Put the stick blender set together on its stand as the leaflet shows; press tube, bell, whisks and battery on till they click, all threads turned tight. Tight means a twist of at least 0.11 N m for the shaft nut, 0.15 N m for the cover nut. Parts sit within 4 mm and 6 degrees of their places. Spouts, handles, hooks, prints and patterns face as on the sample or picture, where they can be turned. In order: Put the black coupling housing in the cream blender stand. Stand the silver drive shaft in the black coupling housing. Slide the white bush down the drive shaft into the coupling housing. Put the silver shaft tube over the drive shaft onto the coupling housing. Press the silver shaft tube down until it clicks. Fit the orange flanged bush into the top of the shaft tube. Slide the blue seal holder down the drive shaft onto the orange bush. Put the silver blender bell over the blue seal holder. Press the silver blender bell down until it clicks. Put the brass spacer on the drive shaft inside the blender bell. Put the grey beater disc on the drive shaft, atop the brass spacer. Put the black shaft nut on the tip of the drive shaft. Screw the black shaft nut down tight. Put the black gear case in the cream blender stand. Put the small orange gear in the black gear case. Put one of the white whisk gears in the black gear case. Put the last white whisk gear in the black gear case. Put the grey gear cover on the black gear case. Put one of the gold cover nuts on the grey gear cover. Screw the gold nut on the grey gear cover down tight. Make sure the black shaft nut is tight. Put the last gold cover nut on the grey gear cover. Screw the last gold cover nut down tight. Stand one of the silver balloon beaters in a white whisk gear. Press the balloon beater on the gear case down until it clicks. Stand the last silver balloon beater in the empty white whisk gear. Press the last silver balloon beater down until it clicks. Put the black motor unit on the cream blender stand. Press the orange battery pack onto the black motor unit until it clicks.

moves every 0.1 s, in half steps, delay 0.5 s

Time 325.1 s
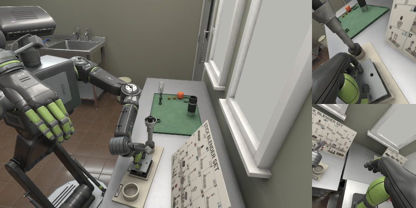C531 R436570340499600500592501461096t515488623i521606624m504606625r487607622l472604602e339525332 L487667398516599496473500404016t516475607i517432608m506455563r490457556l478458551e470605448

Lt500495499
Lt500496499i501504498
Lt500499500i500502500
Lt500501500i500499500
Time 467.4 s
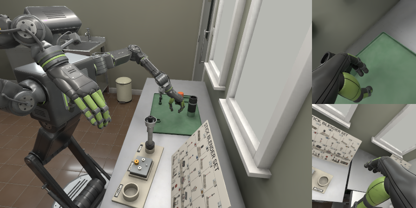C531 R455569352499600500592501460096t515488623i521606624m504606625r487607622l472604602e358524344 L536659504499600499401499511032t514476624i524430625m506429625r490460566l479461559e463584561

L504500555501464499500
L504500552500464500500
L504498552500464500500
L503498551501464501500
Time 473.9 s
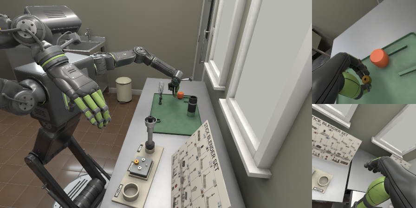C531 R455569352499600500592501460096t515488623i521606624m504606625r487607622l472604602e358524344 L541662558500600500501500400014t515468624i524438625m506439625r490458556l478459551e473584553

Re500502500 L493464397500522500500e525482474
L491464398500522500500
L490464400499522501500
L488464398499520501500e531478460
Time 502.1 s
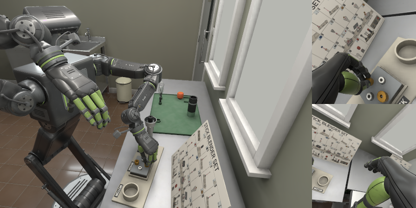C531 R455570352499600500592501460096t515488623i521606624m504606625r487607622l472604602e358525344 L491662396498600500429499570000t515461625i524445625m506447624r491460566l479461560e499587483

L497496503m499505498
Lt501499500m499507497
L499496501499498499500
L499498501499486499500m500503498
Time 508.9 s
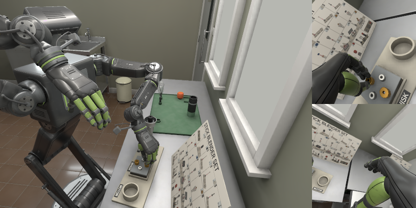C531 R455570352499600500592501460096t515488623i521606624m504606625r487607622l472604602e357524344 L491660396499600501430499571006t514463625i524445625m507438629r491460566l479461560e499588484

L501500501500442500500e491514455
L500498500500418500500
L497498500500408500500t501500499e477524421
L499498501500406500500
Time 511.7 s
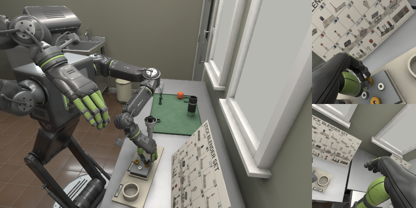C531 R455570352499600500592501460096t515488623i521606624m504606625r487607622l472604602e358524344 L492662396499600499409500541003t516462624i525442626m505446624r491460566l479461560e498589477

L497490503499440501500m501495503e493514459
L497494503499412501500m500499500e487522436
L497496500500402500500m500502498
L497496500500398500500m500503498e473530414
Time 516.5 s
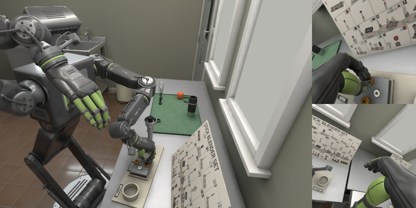C531 R455570352499600500592501460096t515488623i521606624m504606625r487607622l472604602e358524344 L492661396499600499415499447003t515462625i524445625m506444626r491460566l479461560e487599454

L499516504500524500500
L499512504500560500500e518502527
L497512503499586501500e528514545
L499510501501598501500t499500499e531512554
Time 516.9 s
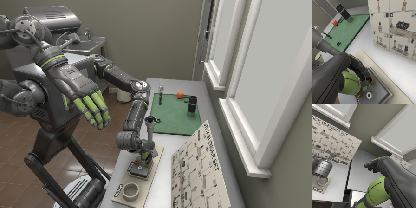C531 R455570352499600500592501460096t515488623i521606624m504606625r487607622l472604602e358524345 L491661396500600500457500410003t515462625i524445625m506444626r491460566l479461560e482598446

L499510501501600501500t498500499e534490556
L499510501500598500500m501498502e536480564
L497510503500600500500t498500500i500499500m501497503e534482571
L497510503501600501500t498500500m501496503e531478573
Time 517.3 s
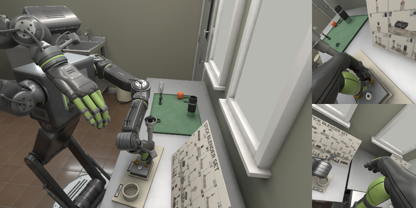C531 R455569352499600500592501460096t515488623i521606624m504606625r487607622l472604602e358524344 L492662396500600500435500424002t516462625i524445625m506446624r491460566l479461560e486598452

L497510503501600501500t497500500m501495503e527480578
L496510504500600500500e523478579
L496510504500596500500m501493504e517480573
L496510504500574500500t497500500e510486552
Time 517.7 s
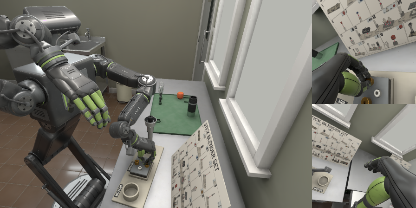C531 R455569352499600500592501460096t515488623i521606624m504606625r487607622l472604602e358524344 L492662396500600499401500486002t516463624i524445625m506447624r491460566l479461560e493594465

L496508504500544500500m501492504
L496498504500510500500
L496490504501478501500m500491505
L497490503499442501500t500500501e493514462
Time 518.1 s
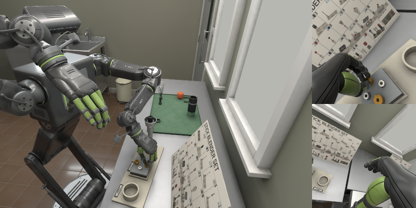C531 R455570352499600500592501460096t515488623i521606624m504606625r487607622l472604602e358524344 L492662396499600500417500556002t516462624i524444625m506447624r491460566l479461560e498588481

L497496500497416500500t502500500e487518436
L497498500499406499500t502500500m500503498
L497496503501404499500i500501500m500505497
L497496503500404500500m500505497e470520422
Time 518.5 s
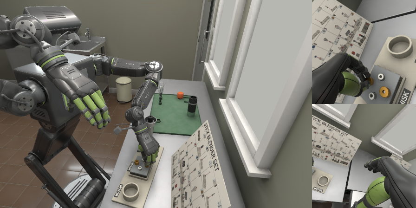C531 R455570352499600500592501460096t515488623i521606624m504606625r487607622l472604602e358524344 L491662396499600500432499573003t513462624i524444625m507444626r491460566l479461560e499587483

L499498501500404500500
L500496500500404500500
L499498501500404500500
L500498503501406499500e462526445
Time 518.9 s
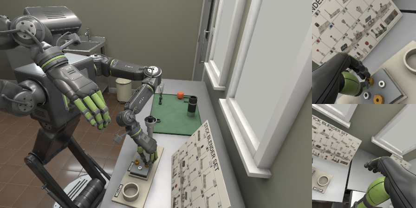C531 R455570352499600500592501460096t515488623i521606624m504606625r487607622l472604602e357524344 L491661396499600499402499519005t514462624i524444625m507440628r491460566l479461560e495593469

L499498504500410500500e467500448
L499498501499430499500e476486462
L501498501499456499500e484486473
L500508503500492500500
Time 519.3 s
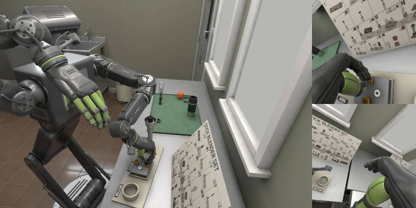C531 R455570352499600500592501460096t515488623i521606624m504606625r487607622l472604602e358524344 L491661396499600499414499448003t515462624i524445625m506444625r491460566l479461560e487599454

L500516503500526500500
L499512504500560500500e517508525
L497510503500586500500e527516544
L497510503500598500500e533516558
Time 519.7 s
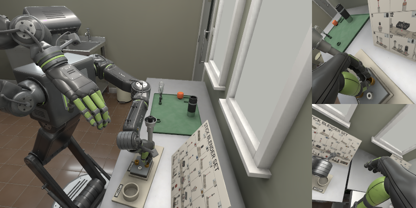C531 R455570352499600500592501460096t515488623i521606624m504606625r487607622l472604602e358524344 L491661396500600500457500409003t515462624i524445625m506444625r491460566l479461560e482598446

L497510503501600501500m500498502e534504562
L497510503501600501500m500497503e534492565
L497510503501600501500e534482571
L497510503500600500500t498501501e531478573
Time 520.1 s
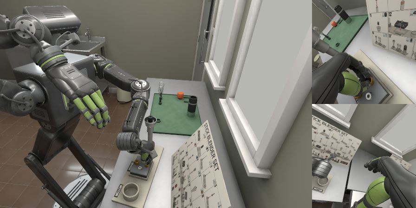C531 R455569352499600500592501460096t515488623i521606624m504606625r487607622l472604602e358524344 L492662396500600500435500424002t516462624i524444625m506446624r491460566l479461560e486599452

L497510503500600500500m501495503e527476575
L496510504501600501500e523474576
L497510506501596501500t498501500m501493503e517476573
L497510506500574500500m501493504e510486555
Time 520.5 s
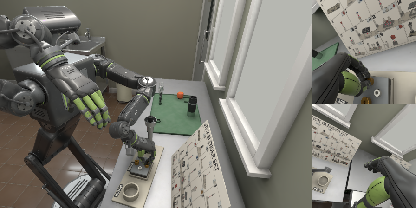C531 R455570352499600500592501460096t515488623i521606624m504606625r487607622l472604602e358524344 L492662396500600500401500487001t516462624i524444625m506447624r491460566l479461560e493596465

L497508506500544500500t497502500m501493504e506490534
L497498506500512500500m501492504
L496490504500490500500
L497490503500488500500t500501500i499500500
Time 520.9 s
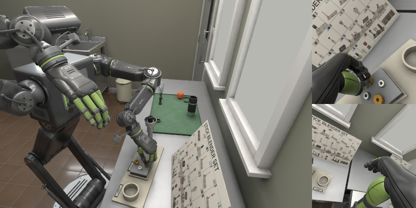C531 R455570352499600500592501460096t515488623i521606624m504606625r487607622l472604602e358524344 L491662396499600500417499557001t516461625i524444625m506447624r491460566l479461560e498589481

Lt502500500m500499500
Lt502499500m499504498
Lm499505498
L500496503500498500500i501500500
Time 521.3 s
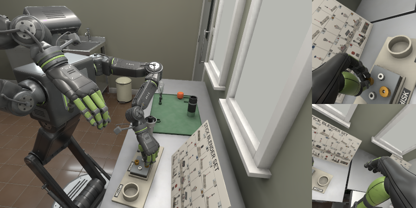C531 R455570352499600500592501460096t515488623i521606624m504606625r487607622l472604602e358524344 L491661396499600500433499574004t513463624i524444625m507444626r491460566l479461560e499588484

L501496501499486501500
L500498500499468501500
L499500501500436500500e490520451
L499498501500406500500
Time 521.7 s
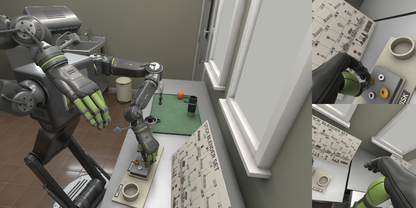C531 R455570352499600500592501460096t515488623i521606624m504606625r487607622l472604602e357524344 L491661396499600500430499572005t515463624i523444625m507442626r491460566l479461560e499588484

L497498500500394500500e473530411
L497500500500392500500
L499498501501392499500e462532417
L500498503501392499500e460520424
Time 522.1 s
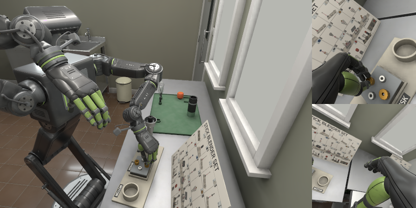C531 R455570352499600500592501460096t515488623i521606624m504606625r487607622l472604602e357524344 L491661396498600500419499558003t515462624i524444625m506444626r491460566l479461560e498590479

L500498503500392500500
L499498501500396500500e459514436
L497498503500424500500e472494452
L500496503501454499500
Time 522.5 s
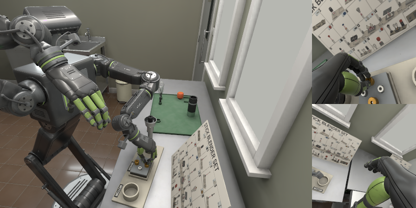C531 R455570352499600500592501460096t515488623i521606624m504606625r487607622l472604602e357524344 L491661396498600499401498483003t515462624i524444625m506444626r491460566l479461560e491597461

L501508504500492500500e496496493
L499516504500526500500e506494506
L500512503500558500500e517500525
L499510501499584501500e527510544
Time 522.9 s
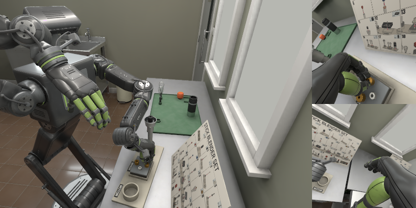C531 R455570352499600500592501460096t515488623i521606624m504606625r487607622l472604602e358524344 L492661396499600499441499419003t515462624i524444625m506444626r491460566l479461560e484599449

L499508501499594501500m501497502e534492554
L499508501500596500500m501496502e534472554
L497508503500598500500t498501500e534474562
L497508503500596500500m500495503
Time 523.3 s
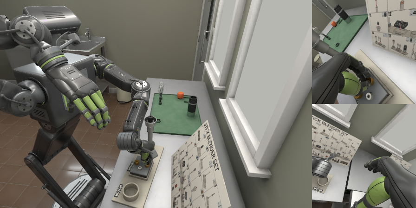C531 R455569352499600500592501460096t515488623i521606624m504606625r487607622l472604602e358524345 L492662396499600500440500420002t515462624i524444625m506446624r491460566l479461560e485598450

L499508504500596500500t498502500i499501500m500494503
L499508504500598500500
L497508506500598500500m501493504e520476573
L497508506500594500500e514474565
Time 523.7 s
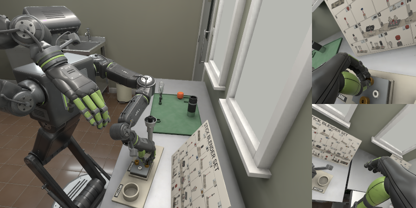C531 R455569352499600500592501460096t515488623i521606624m504606625r487607622l472604602e358524344 L492662396499600500403499476001t516461624i524444625m506447624r491460566l479461560e492594462

L497508506500572500500t499502501m501492504
L497506506500544500500m501491505
L497498506500510500500
L499490504500476500500m501490505
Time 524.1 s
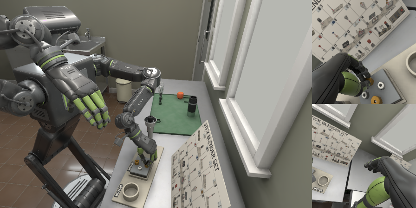C531 R455570352499600500592501460096t515488623i521606624m504606625r487607622l472604602e358524344 L491662396499600500411499545001t515462624i523445626m506447624r491460566l479461560e498588478

L499490501500444500500i500501499e494510463
L496496501500420500500t501499500m500495501e488520441
L496496501499410499500m499504498e483526429
L497498500500406500500m499507497
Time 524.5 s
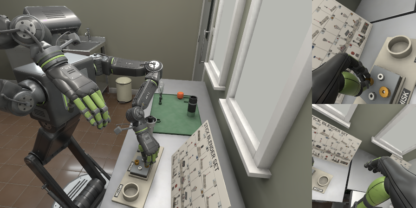C531 R455570352499600500592501460096t515488623i521606624m504606625r487607622l472604602e358524344 L491662396498600500438499578002t515462624i523444626m506446624r491460566l479461560e499585484

L499498501500406500500e471524421
L497496503501408499500e469512424
L499496501501408499500m500501499
L499498501500406500500
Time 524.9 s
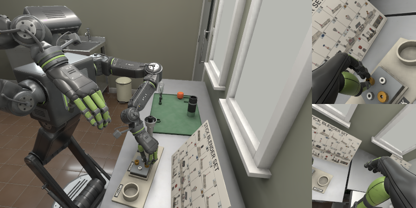C531 R455570352499600500592501460096t515488623i521606624m504606625r487607622l472604602e357524344 L491661396498600500409498542007t515463625i523445625m507437628r491460566l479461560e497589474

L500498503500406500500
L500498503500412500500
L497498503500432500500e474506463
L499500504500458500500e486488475
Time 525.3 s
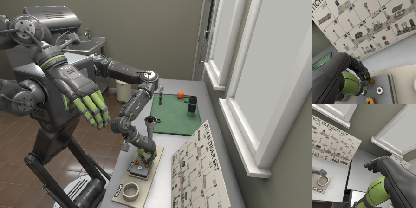C531 R455570352499600500592501460096t515488623i521606624m504606625r487607622l472604602e357524344 L491661396499600500404499473003t515462625i523445625m506444626r491460566l479461560e490594458

L500508503499492499500
L500516503499524499500
L500512503500558500500e516508524
L499510501501584501500e526508542
